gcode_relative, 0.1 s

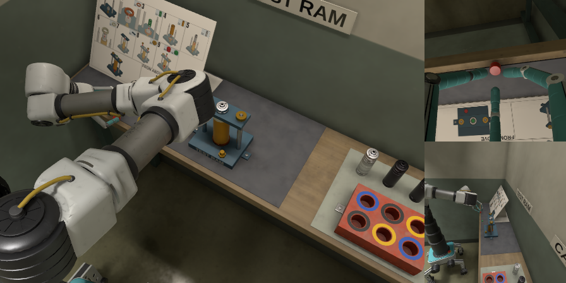R 535 13 33, 45 -19 -87, 76 60 26, 28, tips 0 -20 200, 18 10 200, -18 10 200. Base. Camera -74 -487 938, 54 17 -82, 29 -96 0

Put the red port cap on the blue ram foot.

G91 G1 X-0.1 Y0.7 Z-4.9 A0.0 B0.0 C0.0 S28.5
